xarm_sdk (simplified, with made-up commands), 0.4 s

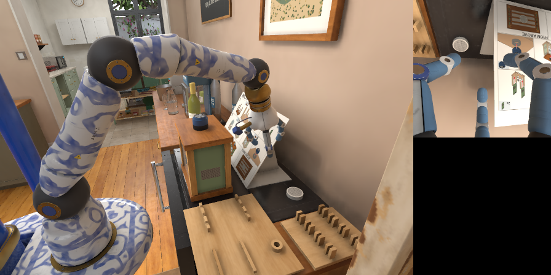R 638 68 206, 30 14 -94, 34 91 24, 70, tips 0 -43 146, 37 22 146, -37 22 146. Base. Camera 303 -470 539, 21 87 -44, 96 -27 -6
arm.set_servo_cartesian([638.2, 68.4, 206.2, 165.5, 12.9, 156.3])
arm.set_gripper_position(418)
arm.move_thumb(0.0, -43.1, 146.5)
arm.move_index(36.9, 21.7, 146.3)
arm.move_middle(-37.0, 21.8, 146.0)
base.move(0.0, 0.0, 0.0)

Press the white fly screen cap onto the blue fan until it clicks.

arm.set_servo_cartesian([695.1, 25.3, 132.3, 163.5, 19.5, 151.4])
arm.set_gripper_position(414)
arm.move_thumb(0.0, -42.9, 146.5)
arm.move_index(36.6, 21.1, 146.2)
arm.move_middle(-36.6, 21.7, 146.0)
base.move(0.0, -0.1, 0.0)
